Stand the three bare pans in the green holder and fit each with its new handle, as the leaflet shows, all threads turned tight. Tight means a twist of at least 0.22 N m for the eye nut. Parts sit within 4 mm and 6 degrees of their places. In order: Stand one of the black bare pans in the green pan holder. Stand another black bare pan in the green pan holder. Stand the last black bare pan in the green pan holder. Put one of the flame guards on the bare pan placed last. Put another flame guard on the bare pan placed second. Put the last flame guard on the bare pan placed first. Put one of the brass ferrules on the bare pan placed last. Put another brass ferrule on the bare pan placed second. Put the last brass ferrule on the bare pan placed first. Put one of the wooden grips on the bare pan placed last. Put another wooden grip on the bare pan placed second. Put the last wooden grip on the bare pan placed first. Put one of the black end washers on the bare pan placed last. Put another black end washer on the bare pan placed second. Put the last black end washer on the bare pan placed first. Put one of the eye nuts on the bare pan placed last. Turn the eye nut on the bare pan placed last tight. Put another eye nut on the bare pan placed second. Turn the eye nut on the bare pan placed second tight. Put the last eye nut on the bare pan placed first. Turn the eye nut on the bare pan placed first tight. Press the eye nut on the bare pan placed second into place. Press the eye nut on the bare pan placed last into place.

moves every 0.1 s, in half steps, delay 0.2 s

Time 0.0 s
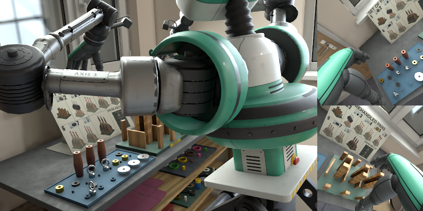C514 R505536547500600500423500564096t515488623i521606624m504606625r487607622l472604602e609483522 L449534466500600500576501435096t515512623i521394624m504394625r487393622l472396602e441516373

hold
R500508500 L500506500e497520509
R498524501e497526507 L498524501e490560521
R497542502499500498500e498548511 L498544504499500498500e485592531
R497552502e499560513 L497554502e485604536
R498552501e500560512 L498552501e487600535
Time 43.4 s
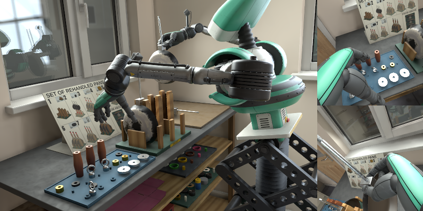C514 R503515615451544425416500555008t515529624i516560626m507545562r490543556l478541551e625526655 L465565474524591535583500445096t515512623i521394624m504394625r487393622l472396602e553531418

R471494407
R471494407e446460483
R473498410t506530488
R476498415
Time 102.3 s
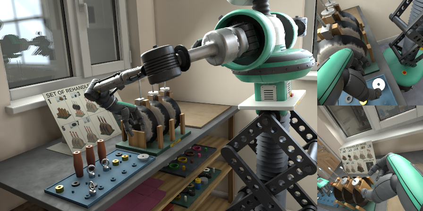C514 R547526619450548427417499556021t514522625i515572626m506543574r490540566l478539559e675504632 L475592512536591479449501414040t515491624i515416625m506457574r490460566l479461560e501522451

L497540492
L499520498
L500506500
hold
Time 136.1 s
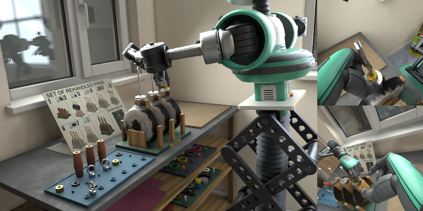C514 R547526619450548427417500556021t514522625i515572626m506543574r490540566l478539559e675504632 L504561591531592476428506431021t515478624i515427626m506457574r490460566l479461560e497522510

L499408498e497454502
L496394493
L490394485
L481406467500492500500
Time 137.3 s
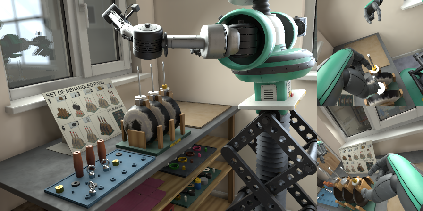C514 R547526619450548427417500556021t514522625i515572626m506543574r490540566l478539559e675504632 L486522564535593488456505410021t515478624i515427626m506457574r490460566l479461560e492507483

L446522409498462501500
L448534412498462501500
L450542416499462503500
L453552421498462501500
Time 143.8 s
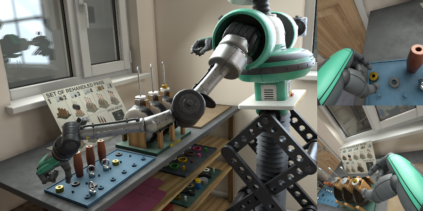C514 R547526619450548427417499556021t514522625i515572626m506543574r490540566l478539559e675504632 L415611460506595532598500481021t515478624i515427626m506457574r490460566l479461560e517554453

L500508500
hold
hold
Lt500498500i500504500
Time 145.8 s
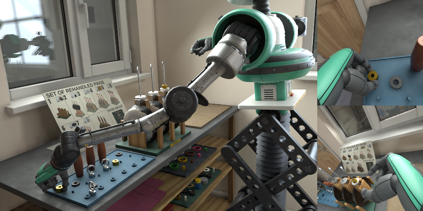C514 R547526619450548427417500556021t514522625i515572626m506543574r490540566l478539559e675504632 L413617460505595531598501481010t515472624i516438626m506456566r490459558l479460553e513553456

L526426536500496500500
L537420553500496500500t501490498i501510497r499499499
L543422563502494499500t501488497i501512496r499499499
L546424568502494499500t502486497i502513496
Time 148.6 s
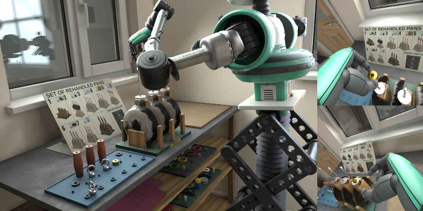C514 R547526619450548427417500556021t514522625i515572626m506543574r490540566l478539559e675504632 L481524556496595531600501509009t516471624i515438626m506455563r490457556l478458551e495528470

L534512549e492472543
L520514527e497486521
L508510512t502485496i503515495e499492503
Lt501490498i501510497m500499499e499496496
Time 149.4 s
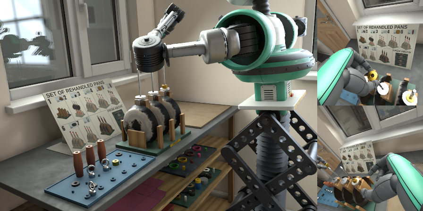C514 R547526619450548427417500556021t514522625i515572626m506543574r490540566l478539559e675504632 L490527569496595531599501511010t516472624i515438626m506455562r490457556l478458551e492516483

L499504498e501496494
L498506497503500498500e501494487
L496506498504500499500e501490483
L496508498504500499500e502490484
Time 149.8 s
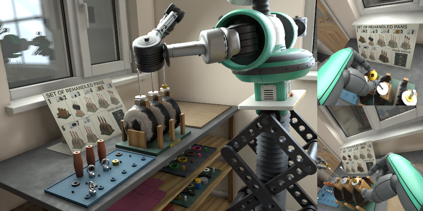C514 R547526619450548427417499556021t514522625i515572626m506543574r490540566l478539559e675504632 L490528569496595532599500511010t516471624i515438626m506455564r490457556l478459551e492516482

L499510498e501492483
L502510499e501492490
L502508499e500490493
L500506500e500490493
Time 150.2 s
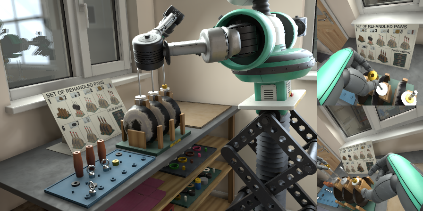C514 R547526619450548427417499556021t514522625i515572626m506543574r490540566l478539559e675504632 L490530569497594534599500511010t516471624i515438626m506455564r490457556l478459551e492514479

hold
hold
hold
hold
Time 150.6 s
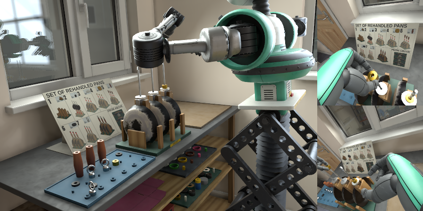C514 R547526619450548427417499556021t514522625i515572626m506543574r490540566l478539559e675504632 L490531569497594535599500511010t516471624i515438626m506455564r490457556l478459551e492513478

L500512500
L500528500
L500550500
L502564499
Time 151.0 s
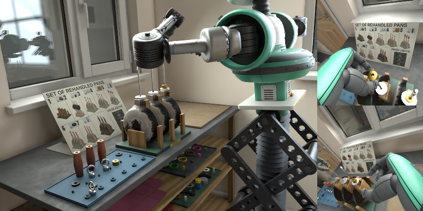C514 R547526619450548427417499556021t514522625i515572626m506543574r490540566l478539559e675504632 L490533569497594534599500511010t516471624i515438626m506455564r490457556l478459551e492513478

L503570501
L501570502e504524488
L501570502t500491498i502510497e505522490
L502566499t500490498e505524490
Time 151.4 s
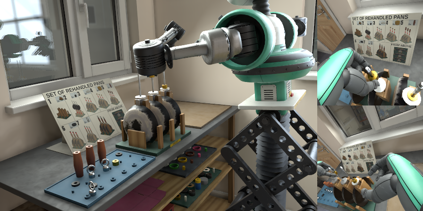C514 R547526619450548427417500556021t514522625i515572626m506543574r490540566l478539559e675504632 L490546569497594534599499511010t516471624i515438626m506455564r490457556l478459551e493519476

L502554499t500491498e505520492
L502538499
L500522500
L500512500t500493498i500507498
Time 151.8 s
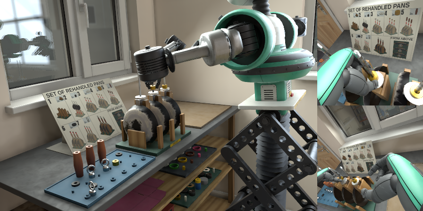C514 R547526619450548427417500556021t514522625i515572626m506543574r490540566l478539559e675504632 L490559570497594534599499511010t515472625i516438626m506455564r490457556l478459551e494523474

L500506500t500498499i500502499
Lt500501500i500499500
Lt500501500i500499500
Lt500502500i500498500
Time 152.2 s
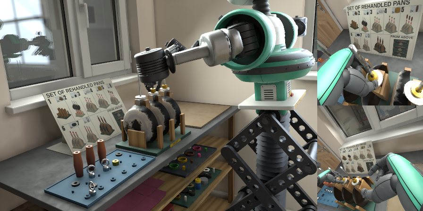C514 R547526619450548427417499556021t514522625i515572626m506543574r490540566l478539559e675504632 L490561570497594535599500511011t515472624i515437626m506455564r490457556l478459551e494525473

Lt500503500i500498500
Lt500506500i500493500m500501502r500501501l500501501
Lt500509500i500492500m500502504r500500503l500501504
Lm500500503r500501504l500501503
Lt500501500m500500506r500503504l501501506
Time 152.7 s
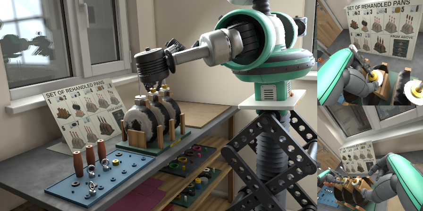C514 R547526619450548427417500556021t514522625i515572626m506543574r490540566l478539559e675504632 L490561570497594535599499511016t516475624i516434626m506455564r490457556l478459552e494525473

Lt500497500m500500506r500503504
Lm500500505r500502504l501501504
Lm500500503r500500502
Lr500500502l500500501
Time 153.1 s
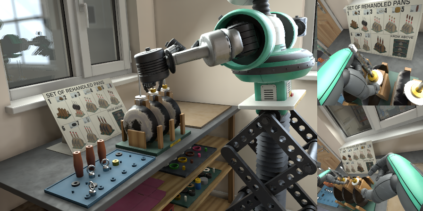C514 R547526619450548427417499556021t514522625i515572626m506543574r490540566l478539559e675504632 L490561570497594534599499511023t515480624i516428626m506456571r490460562l479461558e494525473

Li499501500
L500496500r500499502
L500482500
L500464500
L499436498
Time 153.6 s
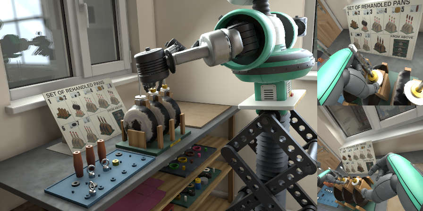C514 R547526619450548427417500556021t514522625i515572626m506543574r490540566l478539559e675504632 L490561570497594534599499511021t515478624i515428626m507457574r490461565l478461560e494525473

L499412498
L497398495e493456507
L492396488e495452503
L483406470500494500500
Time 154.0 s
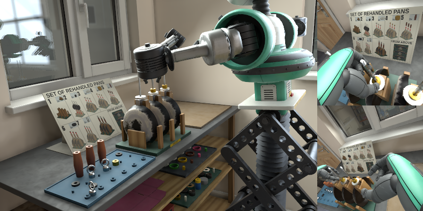C514 R547526619450548427417500556021t514522625i515572626m506543574r490540566l478539559e675504632 L490549569497594535599500511021t515478624i515428626m507457574r490460566l479461560e493521475

L473424451500488500500e505458468
L464448430500478500500e511460447
L457472416500470500500e516476437
L454502411499466498500e520498435
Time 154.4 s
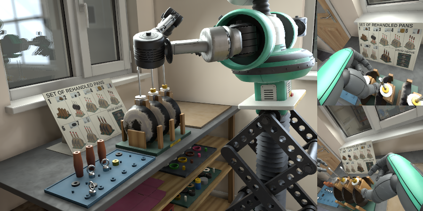C514 R547526619450547427417500556021t514522625i515572626m506543574r490540566l478539559e675504632 L486530564495594534599500515021t515478624i515428626m507457574r490460566l479461560e493511472

L454526415500466500500e523510440
L460550424500466500500e524516441
L465568432500464500500
L469580441501464502500
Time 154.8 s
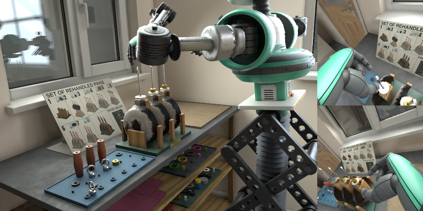C514 R547526619450548427417499556021t514522625i515572626m506543574r490540566l478539559e675504632 L477529546488594533593499537021t515478624i515428626m507457574r490460566l479461560e497509458

L475588450502466503500
L478594455502466503500
L480596458502464503500
L480596458502464503500
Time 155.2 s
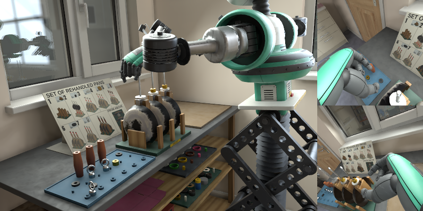C514 R547526619450548427417499556021t514522625i515572626m506543574r490540566l478539559e675504632 L469545533479593530581499559021t515478624i515428626m507457574r490460566l479461560e501514450

L481596460501464504500
L479596461501464504500
L479596461502466503500
L481596460502466503500
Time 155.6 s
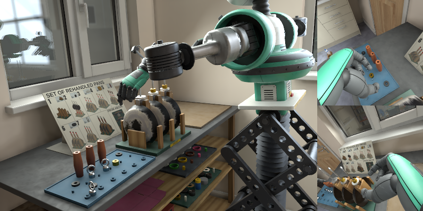C514 R547526619450548427417499556021t514522625i515572626m506543574r490540566l478539559e675504632 L464565524470592525563499578021t515478624i515428626m507457574r490460566l479461560e503520448

L482596462501466504500
L480594463501468504500e498528518
L482590464501470504500e498526518
L487576473499478503500
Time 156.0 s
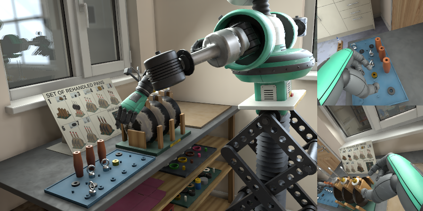C514 R547526619450548427417499556021t514522625i515572626m506543574r490540566l478539559e675504632 L460586516462591518541500591021t515478624i515428626m507457574r490460566l479461560e504527449

L492562481500488500500
L495538489
L498520497
hold
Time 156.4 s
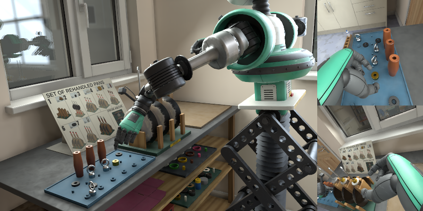C514 R547526619450548427417500556021t514522625i515572626m506543574r490540566l478539559e675504632 L456603510458590511526500597021t515478624i515428626m507457574r490460566l479461560e503532453

hold
hold
hold
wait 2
L500498500
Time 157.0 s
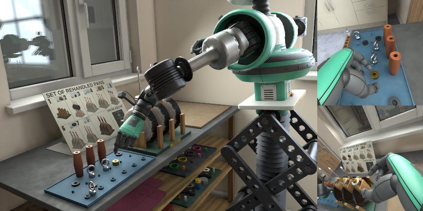C514 R547526619450548427417499556021t514522625i515572626m506543574r490540566l478539559e675504632 L456605509458590511526500597021t515478624i515428626m507457574r490460566l479461560e504533453

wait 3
L492516488
L486536478
L486548475
L490550480
